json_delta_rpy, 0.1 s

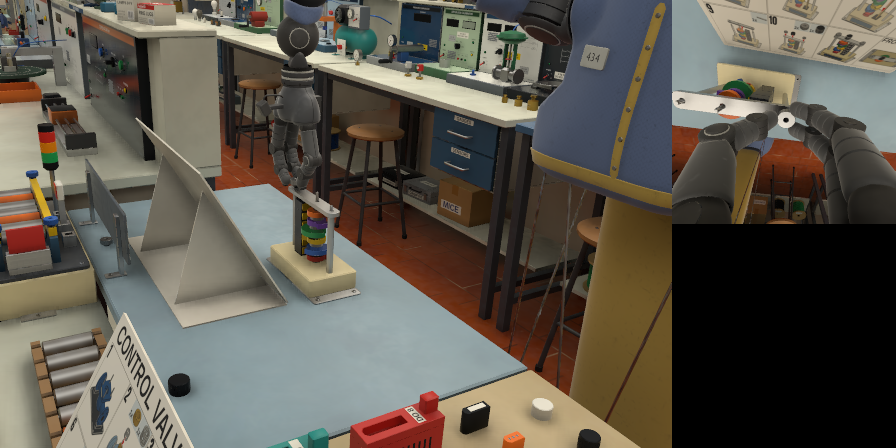R 666 -289 186, 0 0 -100, 8 -100 0, 13, tips 0 -19 176, 15 16 178, -15 17 178. Base. Camera 1208 800 567, -47 -80 -37, -87 49 3

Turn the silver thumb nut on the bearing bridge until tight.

{"arm": {"position": {"x": 0.5, "y": 0.2, "z": -0.1}, "rotation": {"roll": 0.1, "pitch": 0.0, "yaw": -10.7}, "grip": 0.00}}
